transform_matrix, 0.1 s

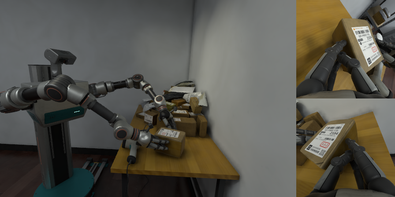R 783 174 78, 60 70 -39, 65 -71 -27, 0, tips 0 25 136, 23 8 155, 0 33 156, -23 8 155. L 762 310 90, 65 -46 -61, -22 -88 42, 0, tips 0 -26 136, 23 -7 154, 0 -34 156, -23 -7 154. Base. Camera 1129 -459 474, -56 80 -21, 81 58 2
right matrix: 0.463 0.649 0.604 0.783 0.087 -0.712 0.697 0.174 0.882 -0.270 -0.386 0.078; gripper: 0.000; thumb: 0.000 0.025 0.136; index: 0.023 0.008 0.155; middle: 0.000 0.033 0.156; ring: -0.023 0.008 0.155
left matrix: 0.731 -0.222 0.645 0.762 0.137 -0.879 -0.457 0.310 0.669 0.422 -0.612 0.090; gripper: 0.000; thumb: 0.000 -0.026 0.136; index: 0.023 -0.007 0.154; middle: 0.000 -0.034 0.156; ring: -0.023 -0.007 0.154
base: 0.000 0.000 0.000

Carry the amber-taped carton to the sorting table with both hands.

right matrix: 0.460 0.656 0.598 0.781 0.087 -0.704 0.705 0.179 0.884 -0.272 -0.381 0.074; thumb: 0.000 0.031 0.130; index: 0.023 -0.002 0.152; middle: 0.000 0.018 0.154; ring: -0.023 -0.002 0.152
left matrix: 0.730 -0.230 0.643 0.762 0.135 -0.874 -0.467 0.304 0.670 0.428 -0.607 0.086; thumb: 0.000 -0.031 0.130; index: 0.023 0.005 0.150; middle: 0.000 -0.023 0.155; ring: -0.023 0.002 0.152
